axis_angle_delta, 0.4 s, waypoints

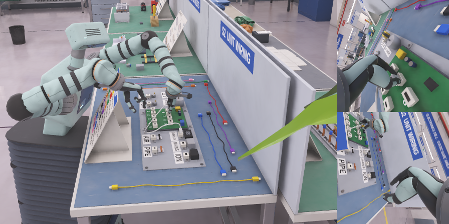R 485 -346 1073, 32 -13 -94, 68 72 14, 17, tips 13 19 104, 12 60 105, 6 36 62. L 511 143 844, -18 -5 -98, 25 -97 0, 3, tips 12 -27 104, 13 -49 105, 5 -38 53. Base. Camera 821 -1627 1660, -16 89 -42, 99 17 -2

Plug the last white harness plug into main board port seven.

right position: 0.1 0.0 0.0; gripper: 1.7; thumb: 0.0 0.0 0.0; index: 0.0 0.0 0.0; middle: -0.1 0.0 0.0
left position: -0.1 0.0 -0.7; rotation: 0.75 0.64 0.15 0.1; gripper: 0.1; thumb: 0.5 -3.3 -1.8; index: 0.7 3.2 -1.9; middle: 0.0 0.0 0.0
base: 0.0 0.0 0.0
